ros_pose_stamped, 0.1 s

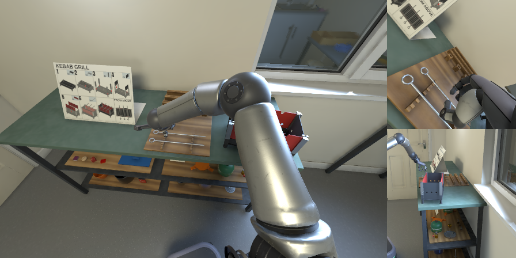R 589 -53 101, -1 -1 -100, 91 -41 0, 8, tips 14 25 90, 15 54 92, 5 36 62, -8 34 55. Base. Head -18 48. Camera 127 -24 621, 64 -21 -74, -31 -95 0
pose: {position: {x: 0.5888, y: -0.0532, z: 0.1012}, orientation: {x: 0.839, y: 0.543, z: -0.004, w: 0.001}}
gripper: {position: 0.0078}
thumb: {thumb_x: 0.0144, thumb_y: 0.0249, thumb_z: 0.0901}
index: {index_x: 0.0149, index_y: 0.0540, index_z: 0.0919}
middle: {middle_x: 0.0053, middle_y: 0.0365, middle_z: 0.0621}
ring: {ring_x: -0.0083, ring_y: 0.0336, ring_z: 0.0554}
base: {forward: 0.0000, left: 0.0000, turn_left: 0.000}
head: {pan: -0.315, tilt: 0.838}

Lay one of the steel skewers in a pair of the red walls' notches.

pose: {position: {x: 0.5877, y: -0.0566, z: 0.0894}, orientation: {x: 0.840, y: 0.543, z: -0.004, w: 0.001}}
gripper: {position: 0.0074}
thumb: {thumb_x: 0.0142, thumb_y: 0.0248, thumb_z: 0.0901}
index: {index_x: 0.0149, index_y: 0.0540, index_z: 0.0918}
middle: {middle_x: 0.0052, middle_y: 0.0367, middle_z: 0.0629}
ring: {ring_x: -0.0083, ring_y: 0.0336, ring_z: 0.0560}
